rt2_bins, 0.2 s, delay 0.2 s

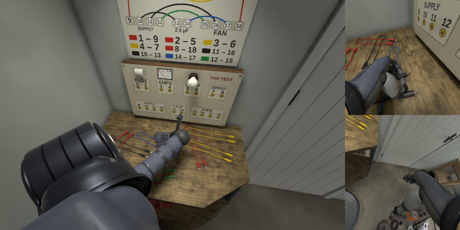R 360 -192 160, -14 -6 -99, 98 10 -14, 96, tips 15 -12 123, 21 106 124, 4 106 125, -13 107 122, -28 104 102. L 409 492 -2, 35 32 -88, 68 -73 0, 2, tips 18 -34 105, 18 -59 107, 6 -44 71, -10 -40 63, -21 -40 57. Base. Head 49 46. Camera 103 62 729, 46 53 -72, 76 -65 0

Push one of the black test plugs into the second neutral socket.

0 128 128 128 128 128 128 0 128 128 128 128 128 128 128 128 128 128 128 128 128 128 128 126 146 150 122 124 126 255 128 128 128 128 128 128 128 128 127 128 128 127 128 128 127 128 128 128 128 128
